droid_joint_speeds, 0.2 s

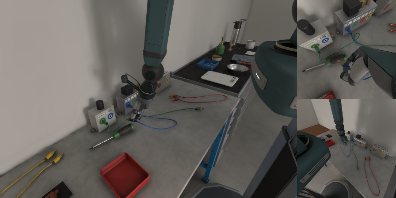R joints -8 57 116 -9 97, 516 98 75, 20 63 -75, 17 -78 -61, 2, tips 18 34 106, 18 56 109, 7 45 62. Torso joints 858. Base. Camera 248 514 504, 35 -76 -54, -91 -41 -2

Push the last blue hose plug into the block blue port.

[-0.08, 0.19, -0.49, 0.62, 1.05, 1.00, 0.001, 0.016, -0.009, -0.001, -0.010, -0.013, 0.000, 0.000, 0.000, 0.000, 0.000, 0.000, 0.00]
